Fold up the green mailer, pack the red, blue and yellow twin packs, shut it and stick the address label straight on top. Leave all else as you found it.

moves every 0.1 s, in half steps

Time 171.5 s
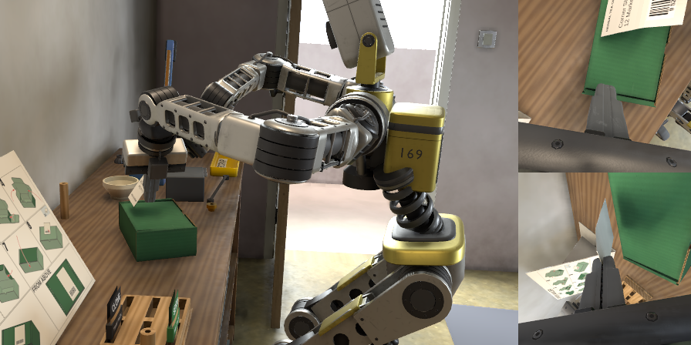C514 R450580562448563442562574525000e506535659 L451588534484591540593500537000e512544463

hold
R499504502 L499500502
R503524500 L494504515496500499500
R506546499 L489506529490500497500
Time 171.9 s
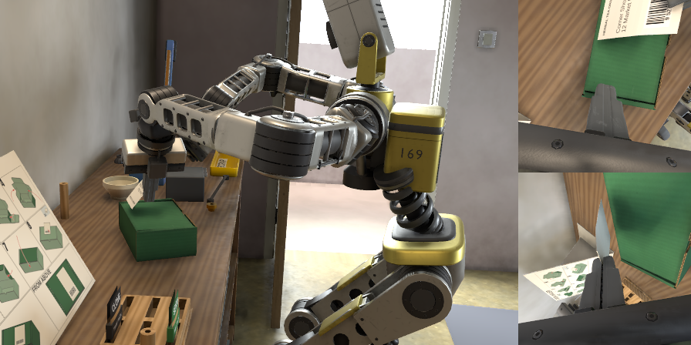C514 R450584562448563442562574525000e506537659 L450589536485591538593500537000e511543464

R513554502 L486508539488500496500
R520550507 L485508541489500494500
R523546509 L485508541489500494500
R521542508 L484508543488500496500
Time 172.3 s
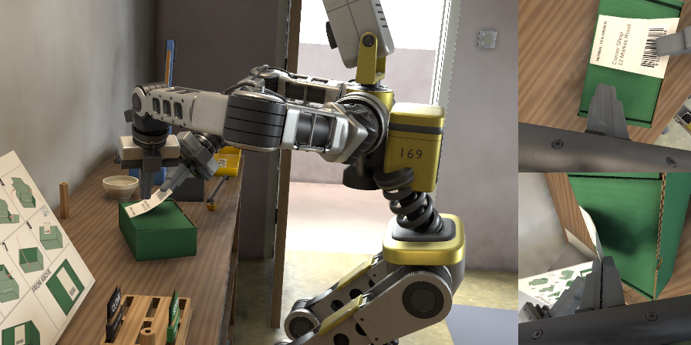C514 R454595563448563442562574525000e506544661 L446590545489595529593500537000e500536472

R515538506 L484508543488500496500
R511532506 L484512543488500496500
R506520502 L483528540488500496500
L483546540488500496500
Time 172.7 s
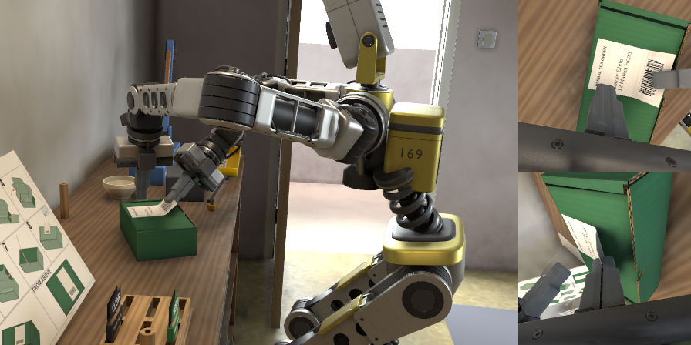C514 R456600564448563442562574525000e506550663 L443595554492598520593500537000e490531483

L486550532491500496500
R500498500 L491542523494500498500
L494534511
L499528504
